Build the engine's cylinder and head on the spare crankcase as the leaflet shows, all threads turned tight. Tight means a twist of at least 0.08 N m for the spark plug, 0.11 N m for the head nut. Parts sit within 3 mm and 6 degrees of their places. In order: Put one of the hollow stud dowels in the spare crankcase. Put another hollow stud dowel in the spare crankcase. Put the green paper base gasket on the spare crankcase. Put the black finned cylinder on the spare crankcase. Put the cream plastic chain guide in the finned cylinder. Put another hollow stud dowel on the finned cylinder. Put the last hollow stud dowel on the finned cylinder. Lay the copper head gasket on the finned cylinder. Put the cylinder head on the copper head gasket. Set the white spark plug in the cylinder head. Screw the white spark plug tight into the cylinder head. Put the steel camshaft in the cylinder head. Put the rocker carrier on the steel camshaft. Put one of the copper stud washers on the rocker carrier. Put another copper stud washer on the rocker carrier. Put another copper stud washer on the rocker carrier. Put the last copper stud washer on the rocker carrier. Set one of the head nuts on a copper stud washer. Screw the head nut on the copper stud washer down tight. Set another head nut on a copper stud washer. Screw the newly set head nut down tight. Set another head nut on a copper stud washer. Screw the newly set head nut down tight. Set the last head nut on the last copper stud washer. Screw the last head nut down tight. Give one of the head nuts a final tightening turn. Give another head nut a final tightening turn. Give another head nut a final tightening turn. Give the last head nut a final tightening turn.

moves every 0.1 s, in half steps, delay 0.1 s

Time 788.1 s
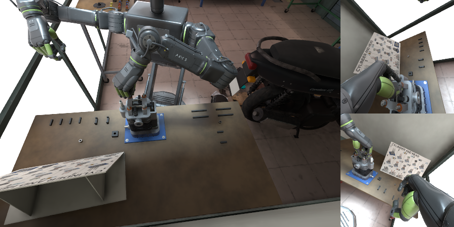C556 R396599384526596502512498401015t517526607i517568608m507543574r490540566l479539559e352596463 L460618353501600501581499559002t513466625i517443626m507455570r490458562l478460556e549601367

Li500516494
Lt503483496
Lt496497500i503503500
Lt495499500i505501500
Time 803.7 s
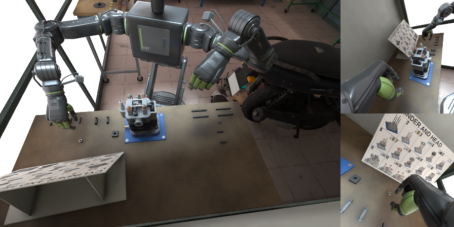C556 R399649334504600500509499400014t515525624i516565625m506543573r490540565l479539559e362604429 L523602353480597513559501581011t515472625i515435626m507457574r490460566l478461559e597604394

R501556472499500506500t500501500i500501500m500500501r500500501l500500501 L527494502504494502500
R500538487t500502500i500498500m499500500r500501500l501500500 L512496503
R499526498t499497501i499506501m500500502r500500502l500500502
Ri499504501m500500502r500500501l500500501
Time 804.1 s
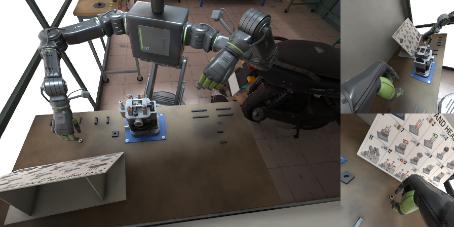C556 R399660329501600500509499400010t516529624i516563624m506543573r490541565l479539559e366609423 L528601353478596515556500583011t515472625i515435626m507457574r490460566l478461559e600604398

R500502503
Rm500500501
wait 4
R498496504 L497498502
hold
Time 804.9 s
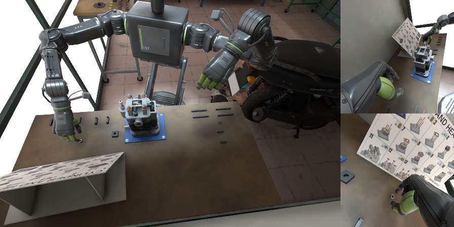C556 R399661329501600499509499400014t515527624i515567625m506543575r490540566l479539560e366610423 L528601353478596515556500583011t515472625i515435626m507457574r490460566l478461559e600604398

hold
R500498503
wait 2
R499500498498502501500
R498504497498504501500
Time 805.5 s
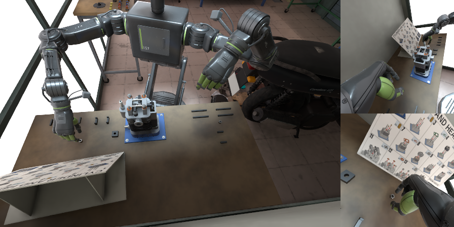C556 R399661329501600499509499400014t515527624i515567625m506543575r490540566l479539560e366610423 L528602353478596515556500583011t515472625i515435626m507457574r490460566l478461559e600604397

R499506496
R499504496500504500500
R498504494
R496504495498504501500
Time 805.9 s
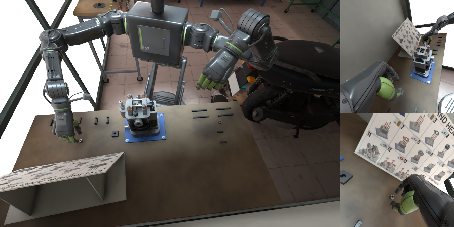C556 R399663328500600499506499400014t515527624i515567625m506543575r490540566l479539560e366610422 L528602353478596515556500583011t515472625i515435626m507457574r490460566l478461559e600604397

R498504497
R499506498500502500500
R499508498500502500500
R499508498
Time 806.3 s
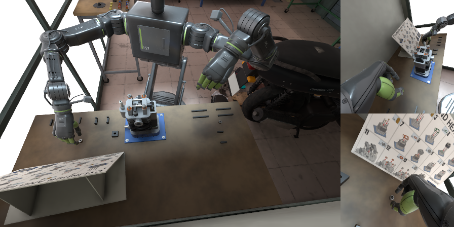C556 R398664326500600498504498400014t515527624i515567625m506543575r490540566l479539560e367611421 L528602353478596515556500583011t515472625i515435626m507457574r490460566l478461559e600604398

R500506500
R500506503
R500508503
R500508503
